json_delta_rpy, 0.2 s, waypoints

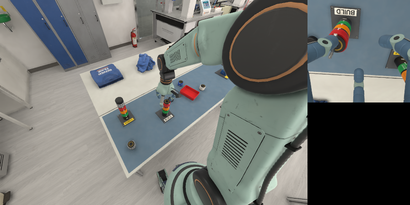R 405 13 243, -2 -1 -100, 11 99 -1, 68, tips 0 -42 146, 36 21 146, -36 21 146. Base. Camera 44 188 730, 59 -18 -79, -29 -96 0

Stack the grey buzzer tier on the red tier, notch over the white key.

{"arm": {"position": {"x": -33.2, "y": 41.7, "z": -12.0}, "rotation": {"roll": 0.6, "pitch": 0.0, "yaw": 18.9}, "thumb": {"thumb_x": 0.0, "thumb_y": -0.4, "thumb_z": 0.0}, "index": {"index_x": 0.4, "index_y": 0.1, "index_z": 0.0}, "middle": {"middle_x": -0.3, "middle_y": 0.3, "middle_z": 0.1}}, "base": {"forward": -0.2, "left": 0.1, "turn_left": 0.0}}
